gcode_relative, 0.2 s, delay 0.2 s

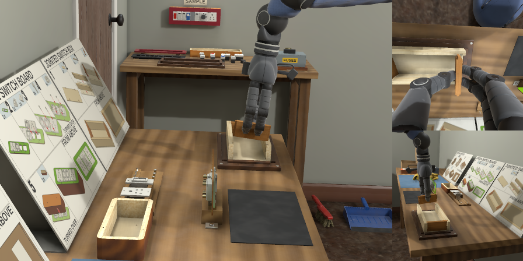R 511 -417 102, 12 6 -99, -10 99 5, 6, tips 0 -13 176, 15 14 178, -15 15 178. Base. Camera 429 1156 503, 14 -96 -26, -99 -15 3

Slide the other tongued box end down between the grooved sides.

G91 G1 X0.3 Y3.5 Z-1.1 A0.6 B0.0 C-0.2 S0.0
